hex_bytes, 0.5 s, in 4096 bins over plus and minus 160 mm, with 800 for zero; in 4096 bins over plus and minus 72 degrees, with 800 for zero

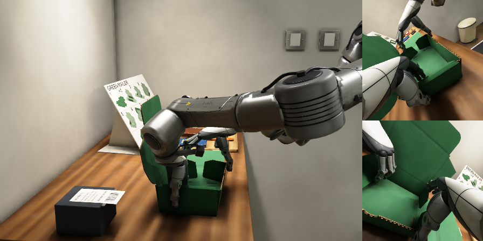R 73 393 1146, -17 98 5, -94 -18 29, 104, tips 8 -20 127, 25 122 129, 7 123 130, -12 123 125. L -9 424 971, 0 100 0, -17 0 -99, 51, tips 13 -18 134, 25 -84 136, 6 -85 136, -11 -84 131. Base. Camera 463, 0 22 98, 100 1 0

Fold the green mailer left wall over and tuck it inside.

8008008008008008000008008008008008008007F080080D8008008008077E37D37F67F77D686080080080080080080080080E802800800800800800800
